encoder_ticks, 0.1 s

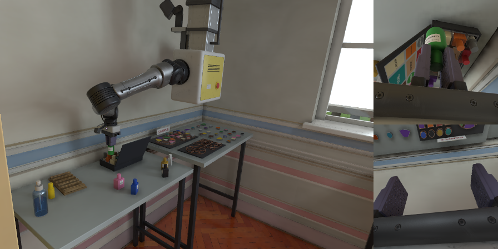R joints 121 73 -84 140 -57 105 -109, 281 -300 1420, 0 0 -100, 0 100 0, 94. L joints 23 75 -59 125 57 -71 -42, 313 371 1015, 0 0 -100, 100 -5 0, 17. Torso joints 561. Base. Camera -643 1210 1476, 48 -84 -26, -85 -52 7
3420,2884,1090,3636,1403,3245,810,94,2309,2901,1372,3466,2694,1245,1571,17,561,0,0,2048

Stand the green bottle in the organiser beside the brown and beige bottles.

3420,2885,1090,3637,1402,3244,809,94,2363,2796,1353,3446,2668,1162,1613,0,562,0,0,2048
